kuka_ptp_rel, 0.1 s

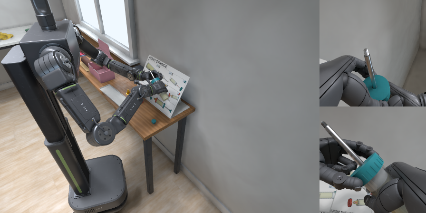R joints 22 35 -45 111 11 -35 62, 535 -43 1095, 32 56 -76, 90 7 44, 0, tips 13 30 102, 18 47 103, 4 35 98, -11 41 100, -23 54 91. L joints 26 31 -56 96 37 15 68, 509 -28 1148, 11 -99 -7, -90 -7 -43, 46, tips 13 -9 105, 20 -67 105, 5 -68 105, -8 -34 54, -18 -33 49. Torso joints 930. Base. Camera 283 -918 1725, 21 74 -64, 96 -27 0

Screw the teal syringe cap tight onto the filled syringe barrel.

R: PTP_REL {A1 0.04, A2 -0.02, A3 -0.02, A4 -0.07, A5 0.03, A6 0.02, A7 -0.01}
L: PTP_REL {A1 4.39, A2 1.02, A3 -4.76, A4 -2.75, A5 -2.58, A6 4.71, A7 1.94}
L: GRIP(30.3)
L: SET_thumb({thumb_x 0.1, thumb_y -2.0, thumb_z -0.1})
L: SET_index({index_x -0.1, index_y 2.4, index_z -0.1})
L: SET_middle({middle_x 0.0, middle_y 2.3, middle_z -0.2})
L: SET_little({little_x -0.1, little_y -0.1, little_z -1.0})
